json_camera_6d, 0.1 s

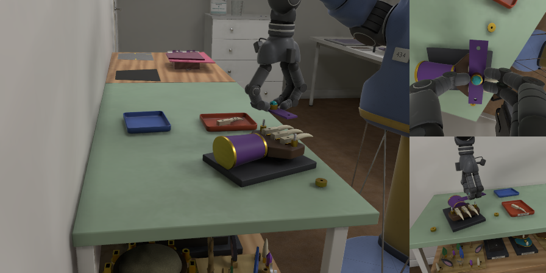R 170 -69 1020, -4 94 35, 86 -15 48, 25, tips 0 -26 159, 15 21 160, -15 21 160. Camera 1225, 3 -94 -34
{"arm": {"position": [0.170, -0.069, 1.020], "rotation": [-0.505, -0.320, 0.802, 0.863, -0.146, 0.485], "gripper": 0.025, "thumb": [0.000, -0.026, 0.159], "index": [0.015, 0.021, 0.160], "middle": [-0.015, 0.021, 0.160]}}

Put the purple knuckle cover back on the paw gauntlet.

{"arm": {"position": [0.199, -0.064, 1.009], "rotation": [-0.505, -0.314, 0.804, 0.863, -0.151, 0.483], "gripper": 0.010, "thumb": [0.000, -0.021, 0.156], "index": [0.015, 0.017, 0.158], "middle": [-0.015, 0.017, 0.158]}}
